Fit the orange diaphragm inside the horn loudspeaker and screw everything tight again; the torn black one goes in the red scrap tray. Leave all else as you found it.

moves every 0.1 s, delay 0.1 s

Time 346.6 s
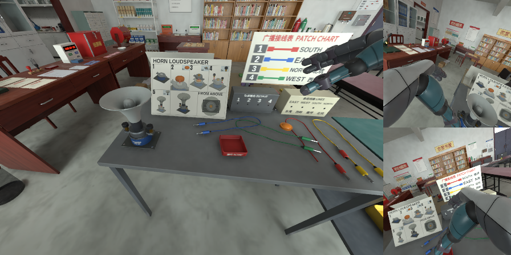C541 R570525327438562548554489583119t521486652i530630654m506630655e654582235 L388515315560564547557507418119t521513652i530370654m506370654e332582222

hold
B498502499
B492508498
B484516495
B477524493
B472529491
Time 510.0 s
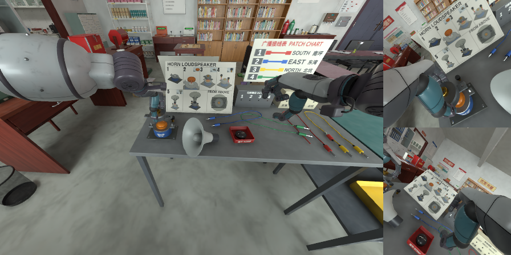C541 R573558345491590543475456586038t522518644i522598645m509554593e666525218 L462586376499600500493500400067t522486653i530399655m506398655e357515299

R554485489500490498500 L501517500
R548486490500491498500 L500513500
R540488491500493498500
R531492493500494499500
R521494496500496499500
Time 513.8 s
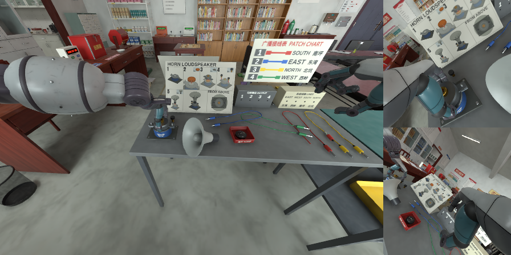C541 R606548336487589543454456577038t522518644i522598645m509554593e667536191 L464599376500600499493499400074t521490653i529395655m506395655e358521302

Li500498500m500498500
L500495500500496500500t500499500e503494502
L500485500500489500500i500501500e507489505
L499476505500482501500t500496500i500504500m500503500e513486510
L495473514500476501500t500493500i500507500m500507500e519483514
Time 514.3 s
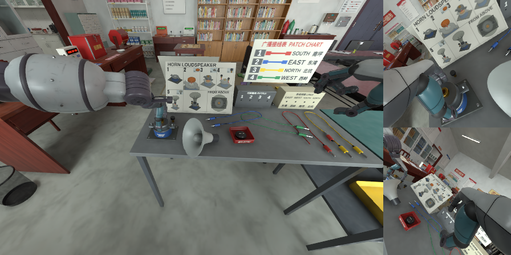C541 R606549337487589543454456577038t522518644i522598645m509554593e667536191 L464597376500600499500499400083t521494653i529390655m506391655e359520303

L489476529500471501500t500490500i500509500m500510500
L482486545500469501500t500489500i500510500m500511500
L480500549500470501500t500489500i500511500m500511500e529498524
L482514544501472501500t500490500i500511500m500511500e530501524
L488522531501474501500t500491500i500511500m500511500
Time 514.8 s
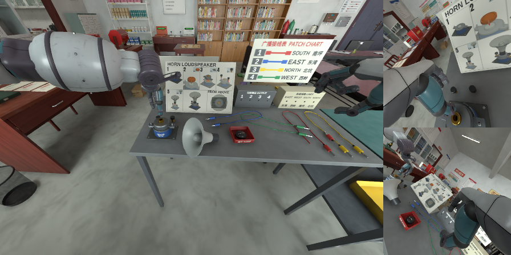C541 R606548336487589543454456577038t522518644i522598645m509554593e667536191 L457588392501600499549499413056t522481653i529403655m506404655e371514312

L494526516501476501500t500492500i500505500m500506500
L497522507501480502500t500498500i500504500m500504500
L498517502501485502500t500497500
L499510500500491501500t500498499i500503499m500502499
L500504500t501488497i500509498m500505498
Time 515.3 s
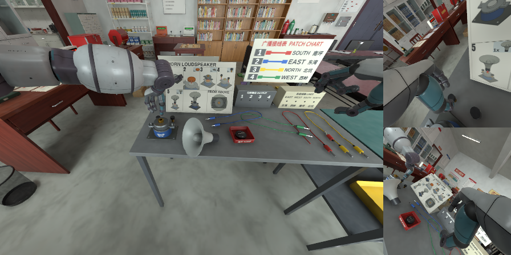C541 R606548336487589543454456577038t522518644i522598645m509554593e667536191 L453599401500600500579500439037t522472653i529414655m506414655e382519321

L501501500500499500500t500499500i501500500m500500499
Lt500495500i500502500m500502500
Lt499505501i500496501m500497501
hold
hold
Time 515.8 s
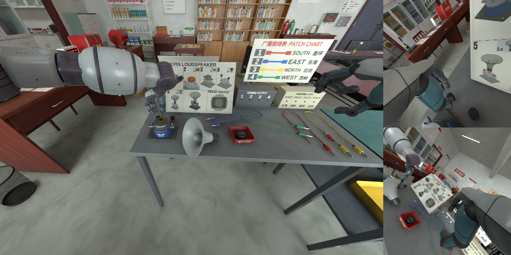C541 R606548336487589543454456577038t522518644i522598645m509554593e667536191 L454600401500600500581500442030t522467653i529417654m506416654e383520322

L498509499t500501500m501500500e500500500
L497517497t501491499i500505499m500503499
L497519497t500500501i501500500m500501500
L499514499t500498500i500501500m500501500
L500507500t501486497i500509498m500505499
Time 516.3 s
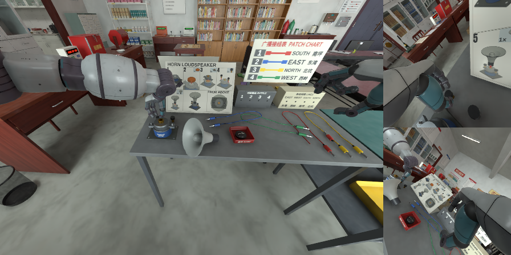C541 R606549336487589543454456577038t522518644i522598645m509554593e667536191 L453607400500600499581500442028t522466653i530417654m506416654e383522322

Lt503473491i499518495m500510497
L500500500t502476492
Lt500507502i500496501m500497502
Lt501494499i500506499m500501500
Lt503479493i500515495m501506498
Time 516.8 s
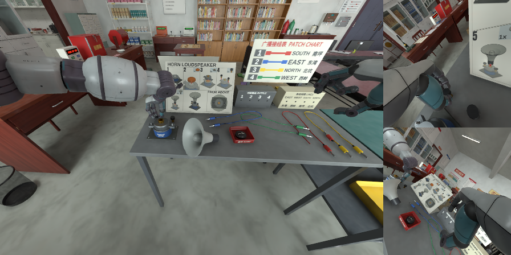C541 R606549336487589543454456577038t522518644i522598645m509554593e667536191 L453608400500600500581500442019t522460652i530420654m506420654e383523322

Lt504465485i500523491m501511495
Lt504467486
Lt504467486i499523492m500511496
hold
Lt505467486
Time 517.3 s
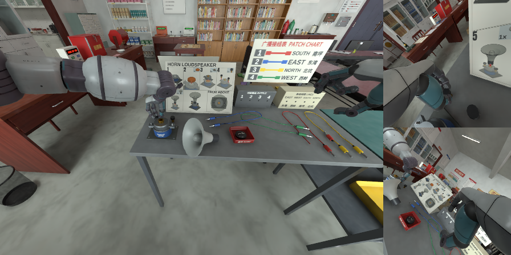C541 R606549336487589543454456577038t522518644i522598645m509554593e667536191 L453608400500600500581500442015t521457651i531422654m506422653e383523322

Li499523491
hold
L500496500
L500490500500499500500
L500482500501495500500
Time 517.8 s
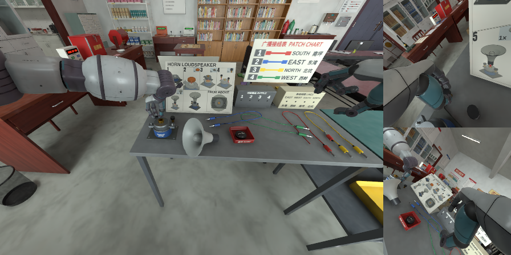C541 R606549336487589543454456577038t522518644i522598645m509554593e667536191 L453607400500600500581500442014t521457652i531422654m505422653e383523322

L500477500500490500500e507489502
L500471500500485501500e511486504
L500467500500481501500e515486506
L500467493500479501500e515483505
L498472484499477500500e513473501
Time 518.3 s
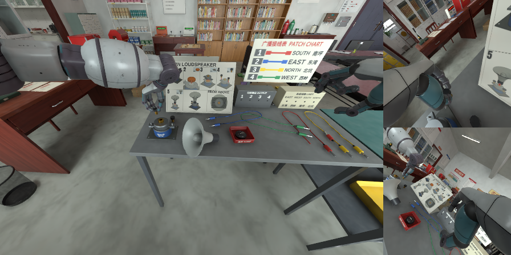C541 R606548336487589543454456577038t522518644i522598645m509554593e667536191 L453592400500600501593500464014t521457652i531422654m505422653e387517323

L496483472499477500500e508468496
L494492463499479501500e500478494
L493499461499481501500e494488493
L494501466499483500500e498485494
L496504475498485501500e501489497
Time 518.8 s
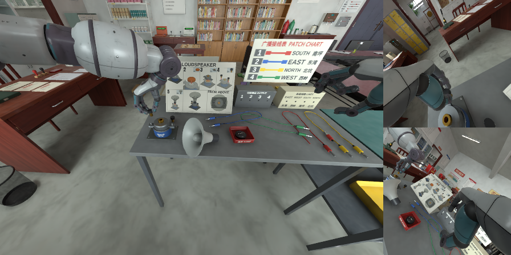C541 R606548336487589543454456577038t522518644i522598645m509554593e667536191 L450586384500600501600500501014t521457652i531422654m505422653e388506321

L498505484498485501500e503498501
L499507493499486500500
L500507499499488500500t506467485
L500504500499493500500
hold
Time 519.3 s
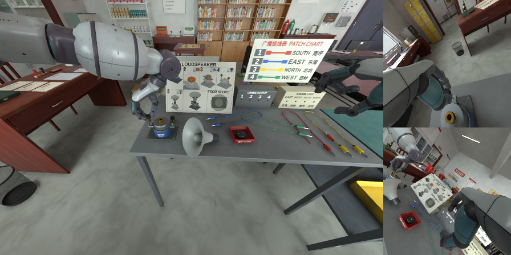C541 R606548336487589543454456577038t522518644i522598645m509554593e667536191 L449589378500600500597500526014t521457652i531422654m505422653e389504321

hold
hold
hold
hold
L501501500
L503501499
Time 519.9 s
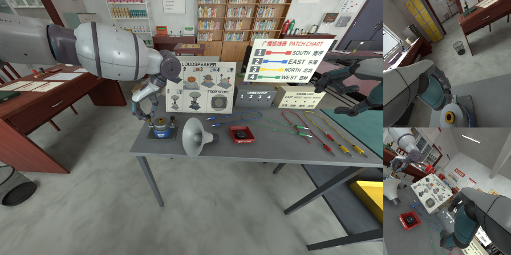C541 R606548336487589543454456577038t522518644i522598645m509554593e667536191 L449589378500600500597500526014t522457651i531422654m505422653e389505321

L503504499
L501507499
L499509500
L499508500
L500505500
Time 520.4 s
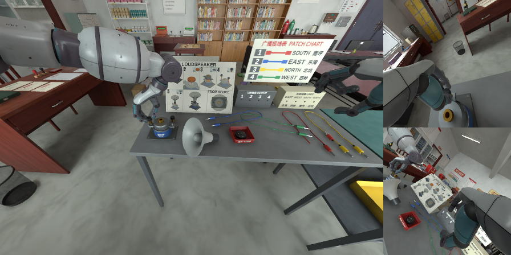C541 R606548336487589543454456577038t522518644i522598645m509554593e667536191 L450592377500600500597500526014t522457651i531422654m505422653e390506322

hold
hold
Lt506468485i498524490m501510496
L500502500500504500500
L500502499500522500500e493493494
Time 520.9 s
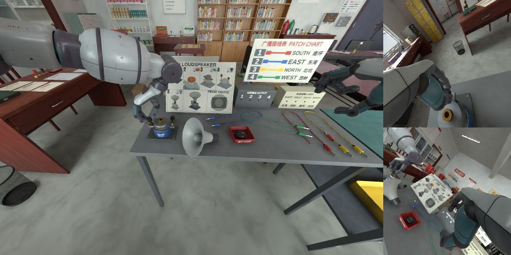C541 R606548336487589543454456577038t522518644i522598645m509554593e667536191 L450593377500600500597500525014t522457652i531422654m505423653e390507322

L500501498499542499500
L500501497500552499500e470492479
L500501497500554499500t505466485m501507498
L500501497500554499500e452513470
L500501496500554498500e445527465
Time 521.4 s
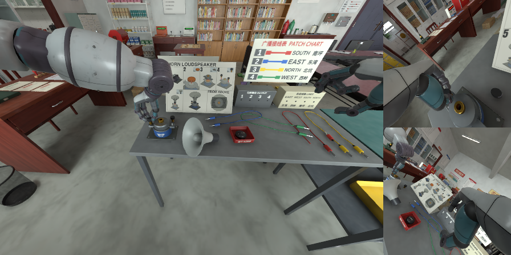C541 R606548336487589543454456577038t522518644i522598645m509554593e667536191 L450593377499600499585501448014t524458652i530423653m505424653e379503315

L499501496500554498500e444532460
L498501496500554498500e448527456
L498501496500551498500t502466485e456521457
L498501497500547498500e463515460
R500500500 L498501497500543498500
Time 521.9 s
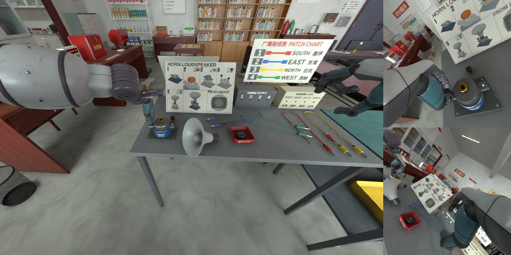C541 R606549336487589543454456577038t522518644i522598645m509554593e667536191 L450593376498600500506500400013t525457652i530422653m506424653e354516296

L498500497500538498500
L498501498499536498500e487506482
L498501498498534498500
L498501498499532499500
L498500499499531499500t501468485m501509497
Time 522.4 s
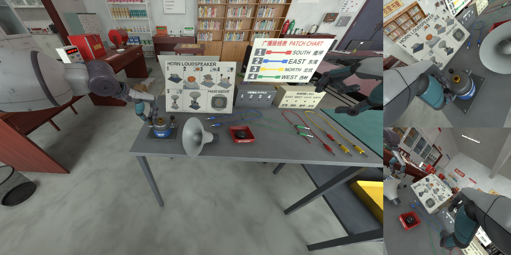C541 R605548336487589543455456577038t522518644i522598645m509554593e667536191 L449592375499600500442500419013t524456652i530421653m505423653e344519285

L498500499499531499500e500513503
L498500499499532499500e501521507
L498500499499533500500
L498500500498534500500
L498500500498538500500
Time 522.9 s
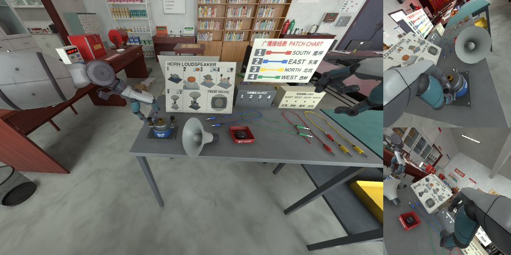C541 R605548336487589543454456577038t522518644i522598645m509554593e667536191 L448593375500600501406500465014t523456652i530421653m505423654e345527287

L498500500499542500500
L498500501499546501500e528504535
L498500501499550501500
L499500502499553502500e541500543
L499500502499553503500
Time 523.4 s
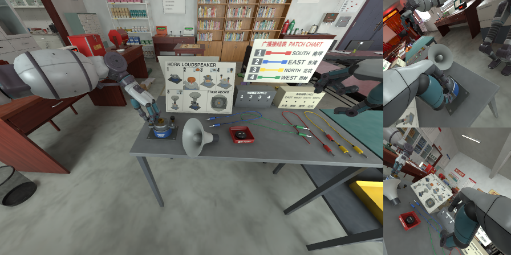C541 R606549336487589543454456577038t522518644i522598645m509554593e667536191 L448593376502600501411501546014t522456651i530422653m505422654e357532302

L500500502499553503500e545493538
L500500502499553502500e544487533
L500500501500554502500
L501500501500554502500e536484522
L501500501501553502500t502481493i499513496m501505498e533467517
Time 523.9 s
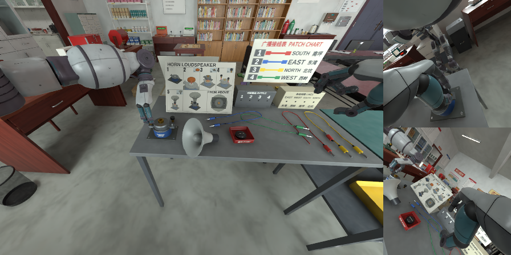C541 R606549336487589543454456577038t522518644i522598645m509554593e667536191 L448593377502600499491501600014t521457652i530423653m505423654e378530320

L501500500501553502500t500498500i500501500m500501500e527460509
L501500500501544501500t500499500i500499500m500499500
L500500500501523501500t500499499i500499500
L499501500501496501500t500499499i500498500m500498500e500496499
L499501499501469501500m500498500
